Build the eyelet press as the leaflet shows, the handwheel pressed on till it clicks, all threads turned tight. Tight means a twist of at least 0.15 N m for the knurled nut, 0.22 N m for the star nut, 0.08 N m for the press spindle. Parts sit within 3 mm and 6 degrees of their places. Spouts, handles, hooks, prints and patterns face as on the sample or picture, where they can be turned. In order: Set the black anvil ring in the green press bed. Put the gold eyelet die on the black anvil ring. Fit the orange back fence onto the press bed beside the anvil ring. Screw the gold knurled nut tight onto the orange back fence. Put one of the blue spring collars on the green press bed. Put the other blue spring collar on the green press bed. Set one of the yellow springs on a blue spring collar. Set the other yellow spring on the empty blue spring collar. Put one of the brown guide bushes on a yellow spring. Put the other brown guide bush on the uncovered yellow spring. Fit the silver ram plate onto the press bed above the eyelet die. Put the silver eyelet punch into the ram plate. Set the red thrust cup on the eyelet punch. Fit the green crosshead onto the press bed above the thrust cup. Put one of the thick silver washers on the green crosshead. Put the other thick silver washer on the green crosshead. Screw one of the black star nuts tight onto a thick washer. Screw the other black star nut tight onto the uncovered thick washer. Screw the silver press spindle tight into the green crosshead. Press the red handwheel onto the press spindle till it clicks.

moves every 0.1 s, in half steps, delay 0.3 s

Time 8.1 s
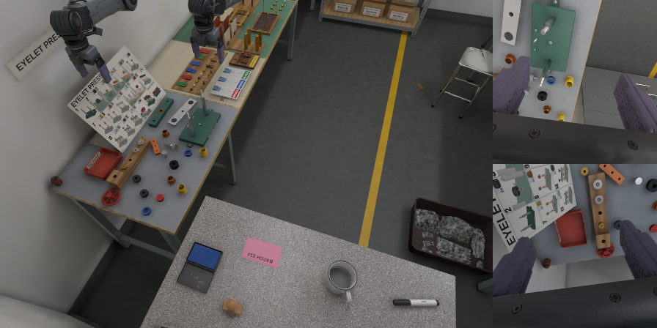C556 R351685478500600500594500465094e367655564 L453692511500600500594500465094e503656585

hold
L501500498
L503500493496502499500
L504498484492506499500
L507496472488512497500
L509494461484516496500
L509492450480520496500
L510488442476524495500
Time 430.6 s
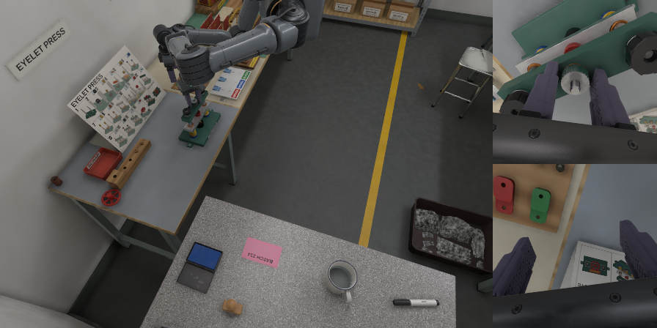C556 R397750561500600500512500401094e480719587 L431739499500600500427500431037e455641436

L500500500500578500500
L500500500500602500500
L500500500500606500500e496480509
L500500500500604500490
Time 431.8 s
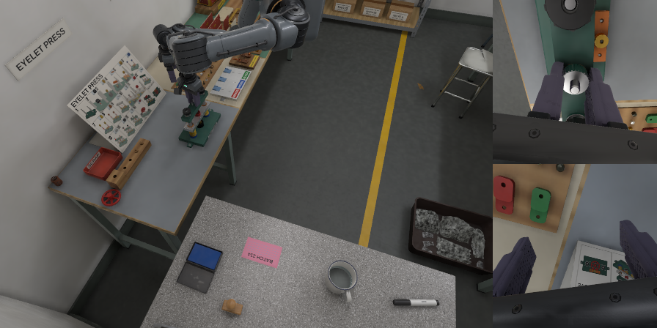C556 R397750561500600500512500401094e480719587 L431739499500600500429500570027e453632439

hold
hold
L500500500500520500500
L500500500500538500500
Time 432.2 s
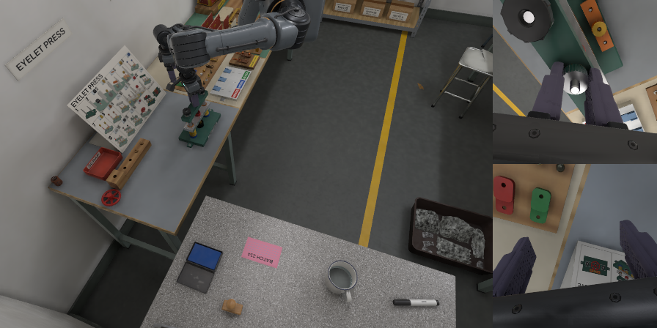C556 R397750561500600500512500401094e480719587 L431739499500600500451500587027e453630440

L500500500500544500500
L500500500500546500500
L500500500500546500500
L500500500500544500500
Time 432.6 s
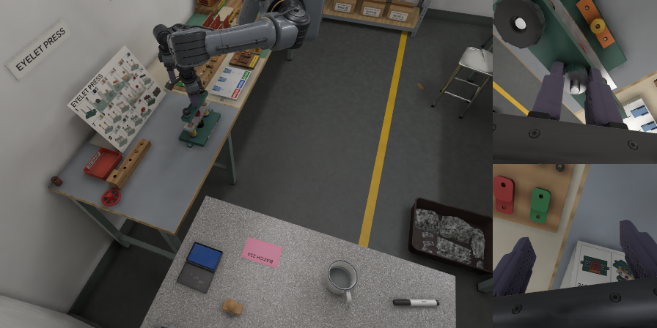C556 R397750561500600500512500401094e480719587 L431739499500600500468500595027e453629441

L500500500500544500500e497482512
L500500500500546500500
L500500500500546500500
L500500500500544500500
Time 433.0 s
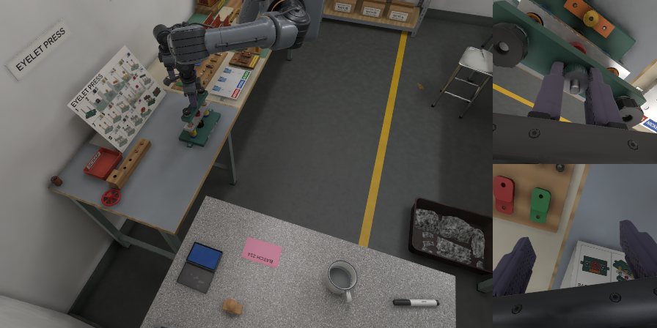C556 R397750561500600500512500401094e480719587 L431739499500600500502500600027e453627442

L500500500500546500500
L500500500500544500500
L500500500500482500500
hold
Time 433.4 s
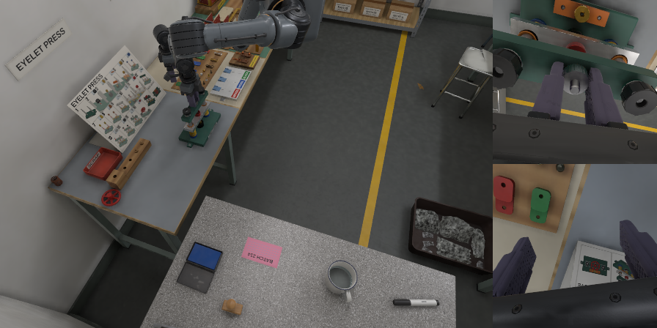C556 R397750561500600500512500401094e480719587 L431739499500600500535500594027e452625444

hold
hold
hold
L500500500500518500500
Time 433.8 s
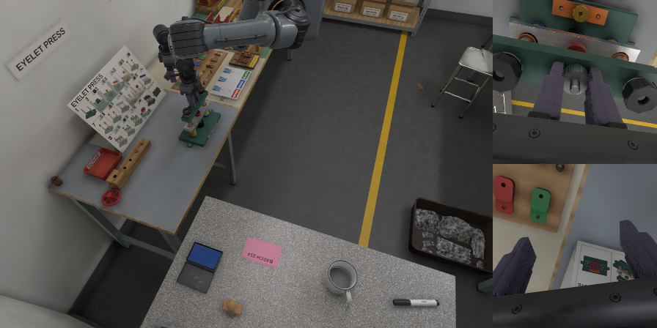C556 R397750561500600500512500401094e480719587 L431739499500600500533500594026e453625443

L500500500500536500500
L500500500500526500500
L500500500500510500500
hold
hold
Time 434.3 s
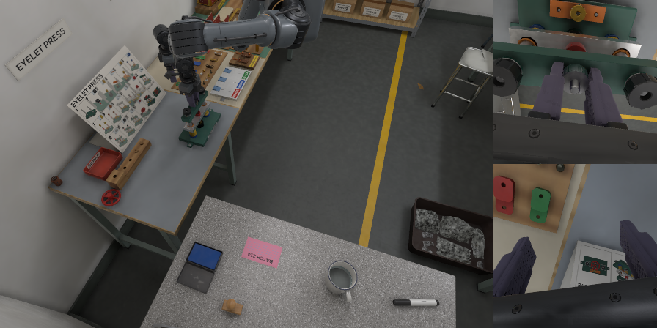C556 R397750561500600500512500401094e480719587 L431739499500600500547500588026e452625444

L500500500500512500500
L500500500500522500500e501510492
L500500500500518500500
hold
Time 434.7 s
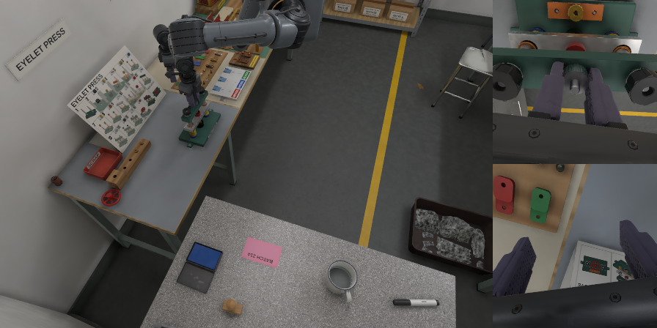C556 R397750561500600500512500401094e480719587 L431739499500600500549500587026e452624444

hold
L500500500500502500512
hold
hold
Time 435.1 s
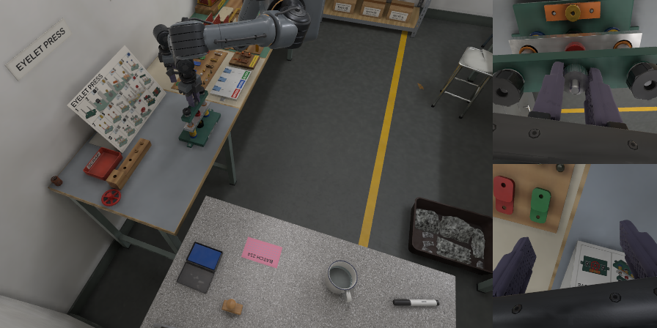C556 R397750561500600500512500401094e480719587 L431739499500600500557500582026e452626443

hold
hold
hold
hold
hold
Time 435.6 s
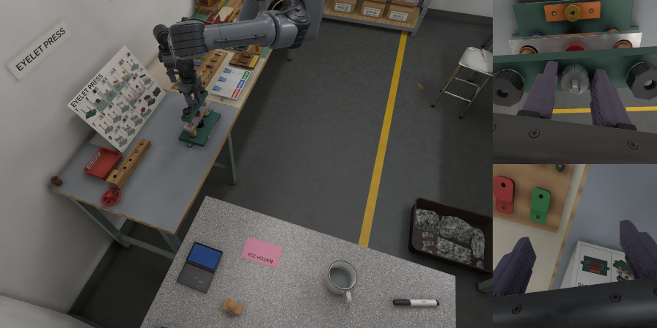C556 R397750561500600500512500401094e480719587 L431739499500600500557500582038e452626443

hold
R503502499500496506500
R510502496500490515500
R522500489499484525500
R531496480496476533500
R544488466495470535500
R557480454492468536500
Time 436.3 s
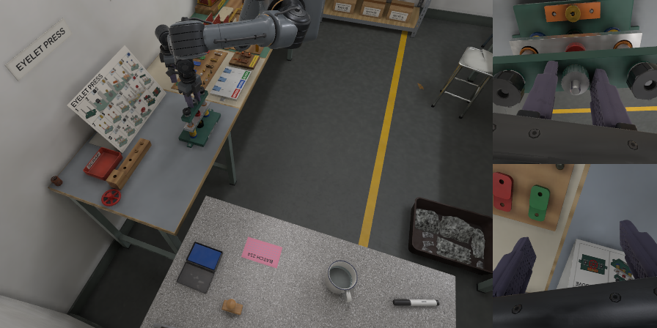C556 R399750560492600500518501402094e487722590 L431739499500600500557500582038e452626443

R566474447487466532500
R568470447486468525500
R558472456488476519500
R539480472491484512500
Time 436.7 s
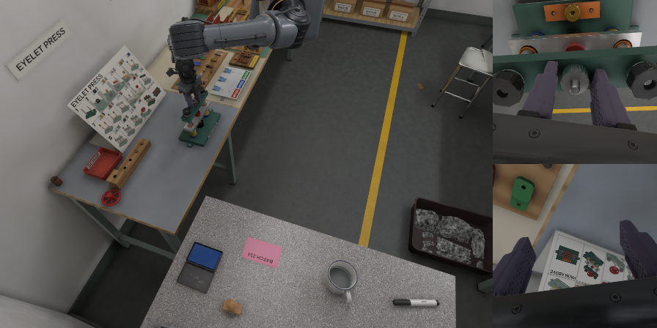C556 R410747552467594490539504408094e504726600 L431739499500600500557500582038e452626443

R518492488496492505500
hold
R498500499
hold
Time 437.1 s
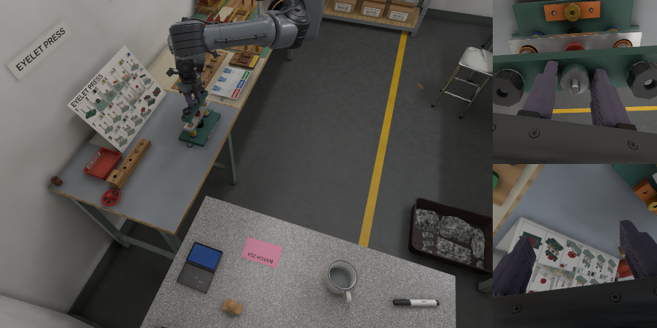C556 R421742544458588477553503415094e512727604 L431740499500600500557500582038e452626443

hold
L500486500
L503468499
L509456495
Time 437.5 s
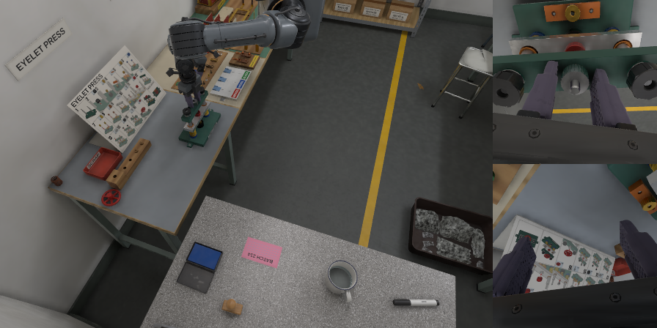C556 R421742543458588476553503415094e512727604 L431739499500600500557500582038e452626443

L518454492
L538470481
L559492465
L573506451
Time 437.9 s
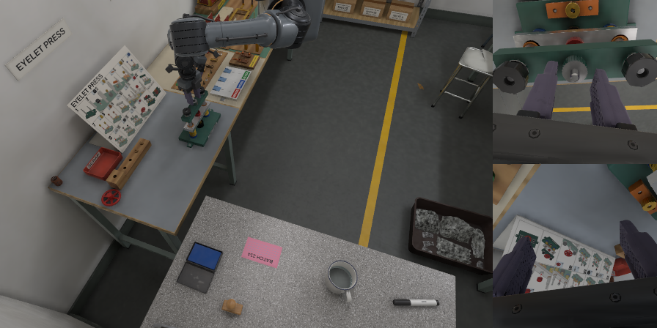C556 R421742543458588476553503415094e512727604 L432732498500600500557500582038e455620440

L577512440e548530422
L575514431e565552407
L571516425e577548408
L566516421e587538416
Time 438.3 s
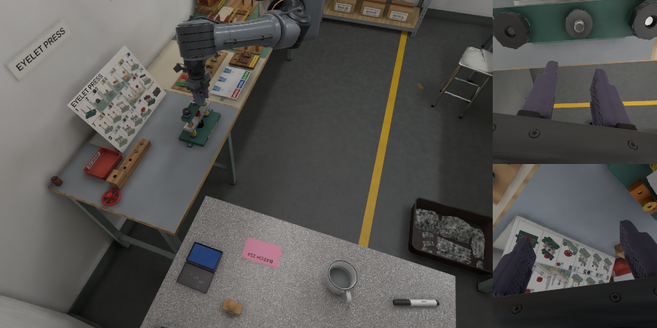C556 R421742543458588476553503415094e512727604 L446730490500600500557500582038e464622427

L564514420e601540419
L563514417
L559514416
L557514415
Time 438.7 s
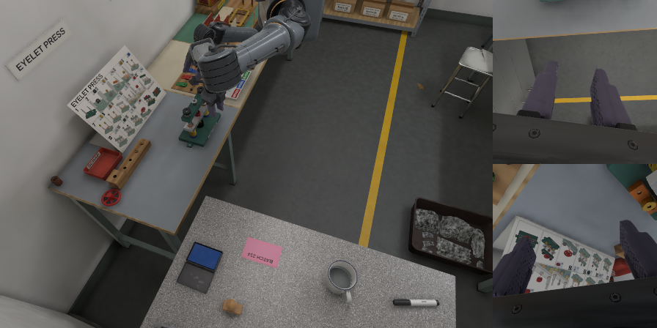C556 R421742543458588476553503415094e512727603 L461734473500600500557500582038e484633408

L558514418500498500500
L560514418
L560516418
Re501500503 L555514425e636524509
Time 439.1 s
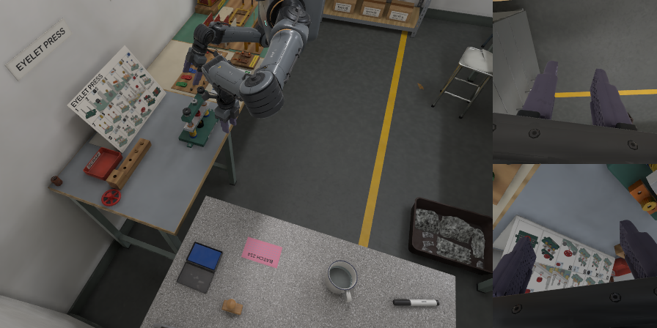C556 R421742543458588476553503415094e512727603 L474737454500600500557500582038e515640396

L549512436e609502513
L541508445e578490516
L527504465e553496512
L513502484
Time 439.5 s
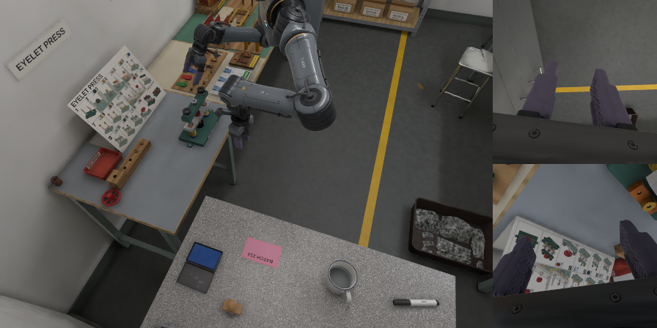C556 R421742543458588476553503415094e512727603 L487740438500600501557499582038e545646397

hold
hold
L500500500
hold
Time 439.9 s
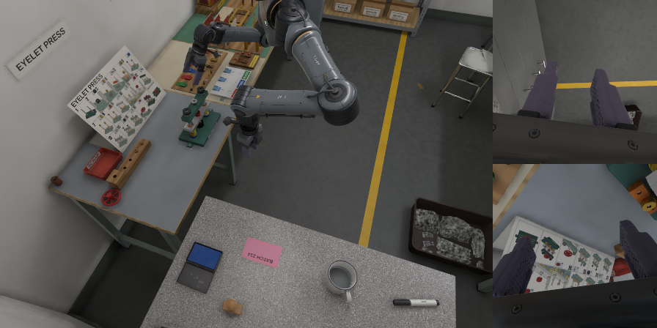C556 R421742543458588477553503415094e512727604 L492741431500600500557500582038e552646399

B504498500
B514493500
B527486500
B539480500
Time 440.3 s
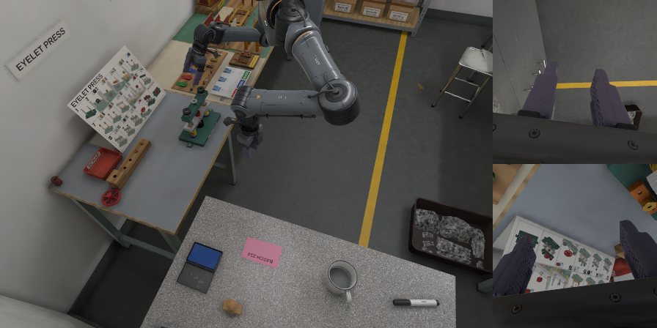C556 R421742543458588476553503415094e512727604 L492741431500600500557500582038e552646399

B547476500
B551473500
B552473500
B549475500
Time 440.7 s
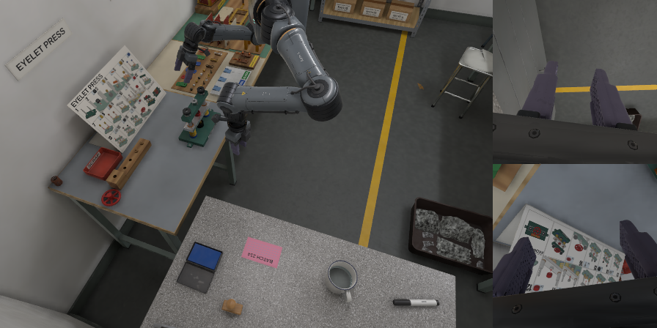C556 R404742550458588477553503415094e495727610 L475741437500600500557500582038e535646405

B543478500
B534482501
B523488501
B510495500
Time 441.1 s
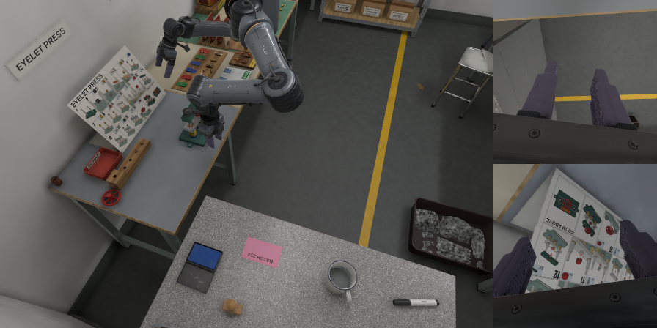C556 R380742558458588477553503415094e472727618 L452741446500600500557500582038e512646414

B501500495
B499501485
B499500473
B500500462
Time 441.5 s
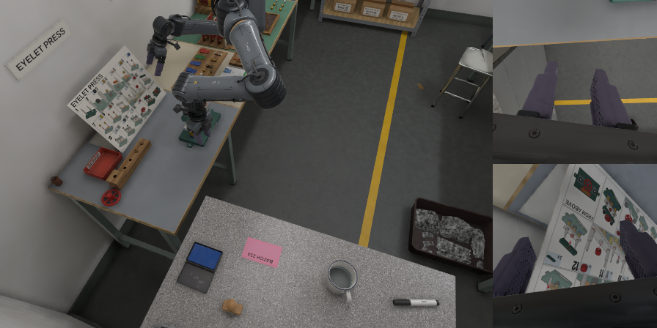C556 R374742561458588477553503415094e466727621 L445741448500600500557500582038e505646416

B500500452
B500500443
B501500436
B501500430
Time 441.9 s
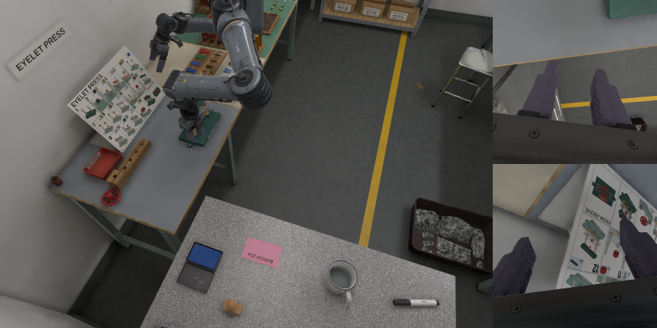C556 R375742573456588481543503410094e473727622 L433741453500600500566500575038e489646414

B500500427
B500500425
B500500425
B500500427
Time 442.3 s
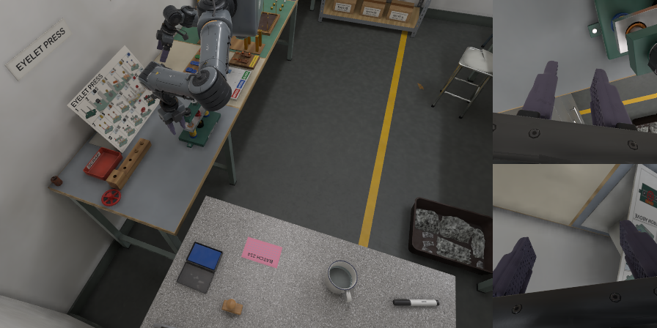C556 R380742595453588491523503403094e486727623 L412741466500600500580500560038e458646416

B500500431
B500500437
B500500445
B500500454
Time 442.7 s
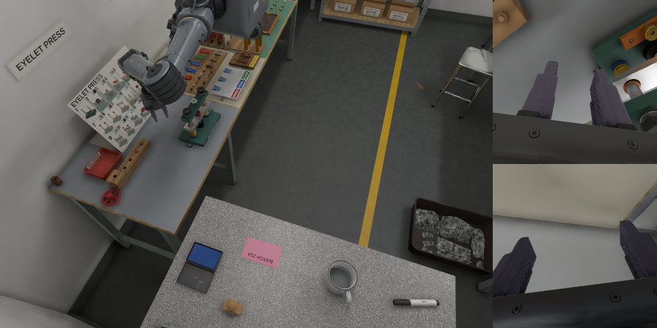C556 R391742618452588502501503400094e501727621 L392741484500600500592500540038e427646426

B500500464
B500500475
B500500487
hold
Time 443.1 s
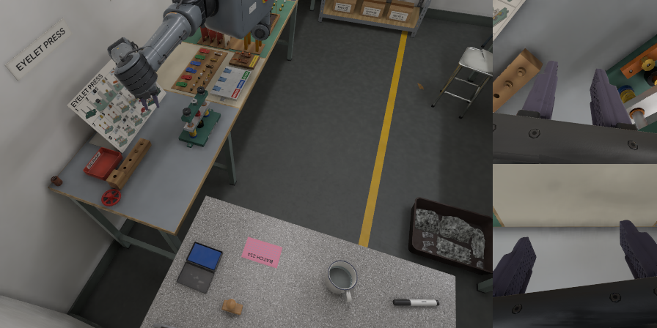C556 R401742631453588509486503401094e509727617 L382741498500600500596500526038e408646435

hold
hold
hold
L500480500
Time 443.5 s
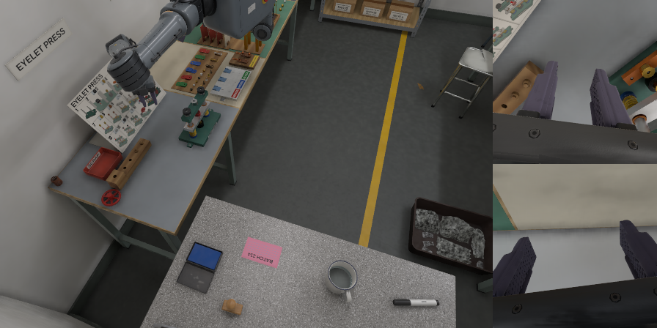C556 R402742632453588510484503401094e511727617 L381741501500600500597500524038e405646437

L498462495e511486494
L492456477e524476488
Re500500500 L486462460e539472483
L480486443500502500500e545466485
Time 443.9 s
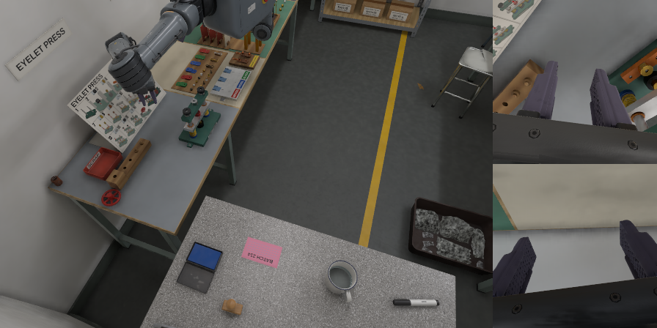C556 R402742632453588510484503401094e511727617 L381737500500600500597500524038e406644436

L473512427500502500503e545462485
L467526414500502500500e544474487
L465532409499502502500e539488489
L466536407499502502500e526496495
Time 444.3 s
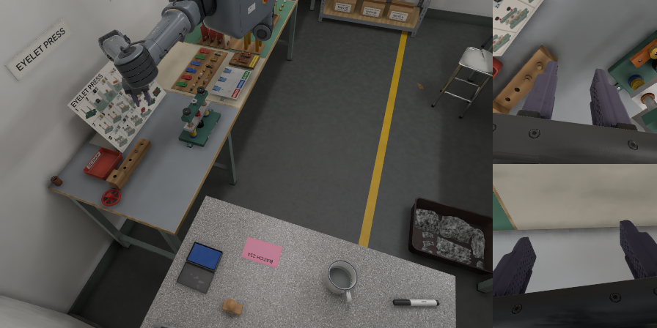C556 R402742632453588510484503401094e511727617 L377733488501600500597499523038e416637433

L466536407500502500500e514494497
L466534407500502500500e507498498
L465532409499502502500e497502501
L466536407499502502500e488506504
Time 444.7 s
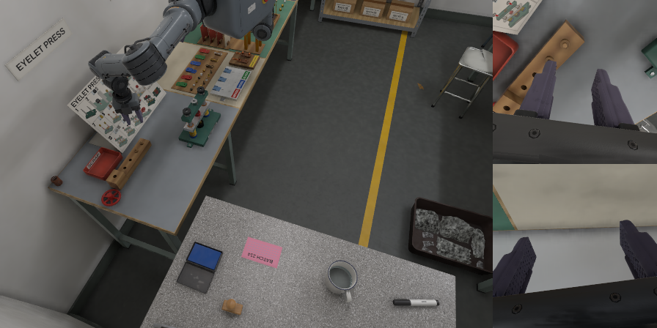C556 R402742632453588510484503401094e511727617 L369741467500600500598499522041e421635432

L466536407500504500500e481504503
L465534409e474506505
Re500500500 L463534408e467510508
L465534409499502502500e463516511
